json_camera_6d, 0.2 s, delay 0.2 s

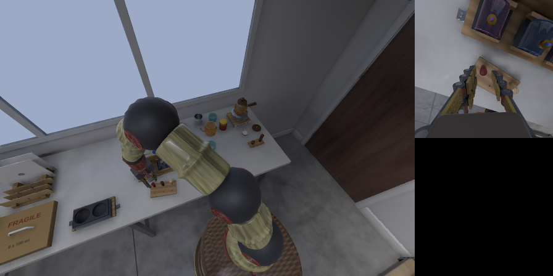R -309 238 918, 0 60 80, 70 -57 42, 32. Base. Camera 1807, 1 -60 -80
{"arm": {"position": [-0.309, 0.238, 0.918], "rotation": [-0.710, -0.563, 0.424, 0.704, -0.570, 0.423], "gripper": 0.032}, "base": [0.000, 0.000, 0.000]}

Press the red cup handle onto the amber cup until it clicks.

{"arm": {"position": [-0.309, 0.245, 0.924], "rotation": [-0.711, -0.561, 0.424, 0.703, -0.570, 0.425], "gripper": 0.032}, "base": [0.000, 0.000, 0.000]}
